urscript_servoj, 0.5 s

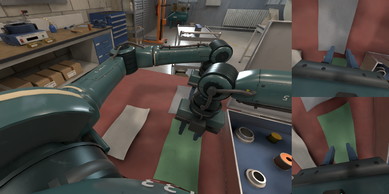R joints 108 -1 -101 97 -75 73 -103, 346 107 80, 3 7 -100, 31 -95 -6, 36. L joints 90 31 -84 84 85 -99 70, 526 165 79, 2 8 -100, 30 -95 -7, 36. Torso joints 281. Base. Head 43 40. Camera 91 58 418, 56 52 -64, 68 -73 0
servoj([1.8900, -0.0221, -1.7636, 1.6958, -1.3064, 1.2730, -1.7985]) # right
rq_move(171) # right
servoj([1.5627, 0.5493, -1.4622, 1.4706, 1.4879, -1.7229, 1.2204]) # left
rq_move(171) # left
set_torso([0.281])
set_base([0.000, 0.000, 0.0000])
set_head([0.7514, 0.6988])

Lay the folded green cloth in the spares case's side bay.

servoj([1.8954, -0.0025, -1.7434, 1.7780, -1.2769, 1.2742, -1.7379]) # right
servoj([1.5578, 0.5620, -1.4512, 1.5480, 1.5363, -1.7600, 1.2832]) # left
set_base([0.000, 0.000, -0.0003])
set_head([0.7504, 0.6989])
